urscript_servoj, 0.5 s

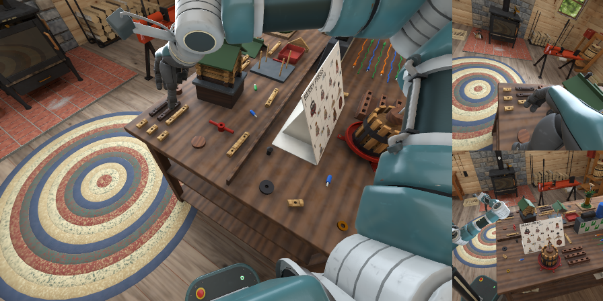R joints 118 40 -105 115 79 -57 79, 525 3 339, -3 27 -96, 99 14 1, 62, tips 15 8 125, 24 85 126, 6 85 125, -10 40 66, -22 39 59. Torso joints 720. Base. Camera 123 -24 631, 55 -17 -82, -29 -96 0
servoj([2.0647, 0.7047, -1.8360, 2.0007, 1.3857, -0.9988, 1.3728])
rq_move(89)
set_thumb([0.015, 0.008, 0.125])
set_index([0.024, 0.085, 0.126])
set_middle([0.006, 0.085, 0.125])
set_ring([-0.010, 0.040, 0.066])
set_little([-0.022, 0.039, 0.059])
set_torso([0.720])
set_base([0.000, 0.000, 0.0000])

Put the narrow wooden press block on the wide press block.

servoj([2.0656, 0.7071, -1.8356, 2.0036, 1.3859, -0.9993, 1.3734])
set_thumb([0.015, 0.007, 0.125])
set_index([0.024, 0.085, 0.125])
set_middle([0.006, 0.086, 0.125])
set_little([-0.022, 0.039, 0.060])
set_base([0.122, 0.083, -0.0762])
